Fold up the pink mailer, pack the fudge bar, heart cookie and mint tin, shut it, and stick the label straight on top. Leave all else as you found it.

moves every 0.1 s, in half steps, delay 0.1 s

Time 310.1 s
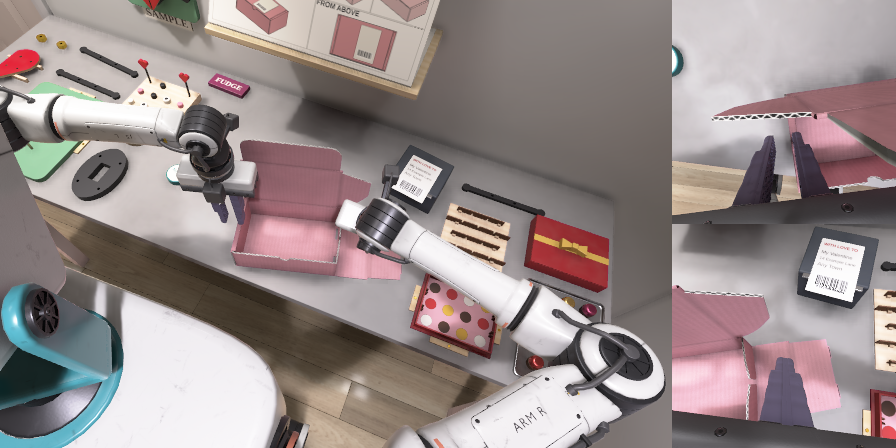C560 R532679349506589544592512464000e581608268 L461683355501600502600499492024e385613353

R550510489478524513500
R550514491476524511500
R550518491477524509500
R547518492477524509500
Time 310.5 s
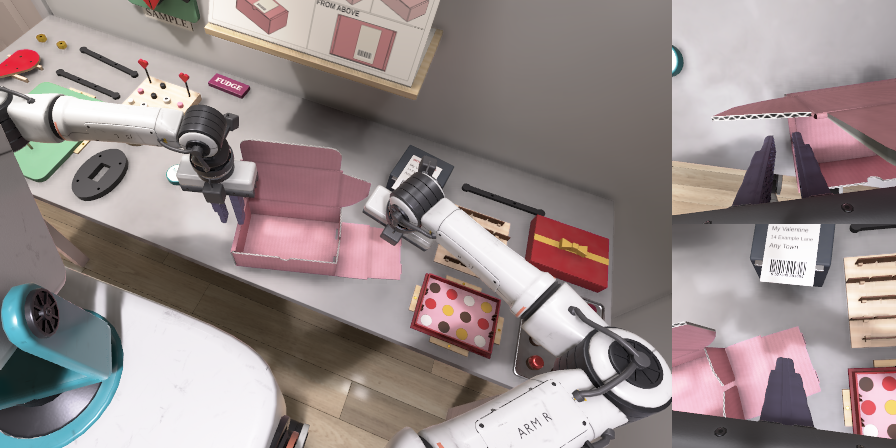C560 R543681347504596527583512446000e582606266 L461683355501600502600499492024e385613353

R547520492475524509500
R549520493475524507500
R550518491475524505500
R545516492477524503500
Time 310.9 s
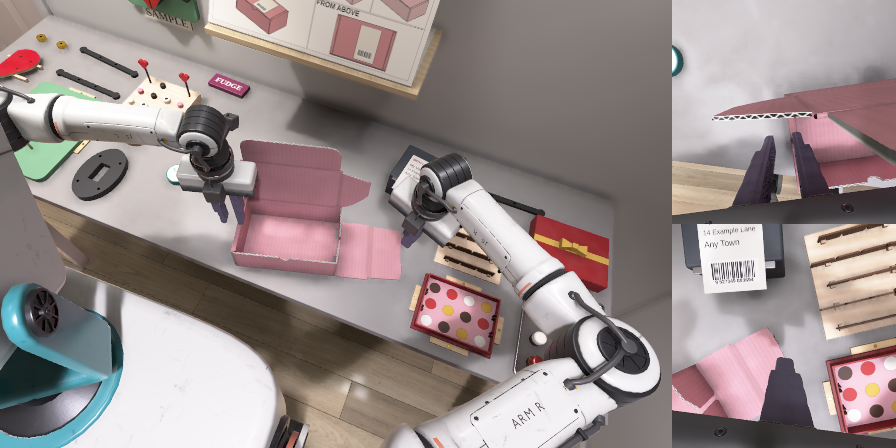C560 R554685345501600508571505430000e580607270 L461683355501600502600499492024e385613353

R527510496488514502500
R508504497496504499500
hold
hold
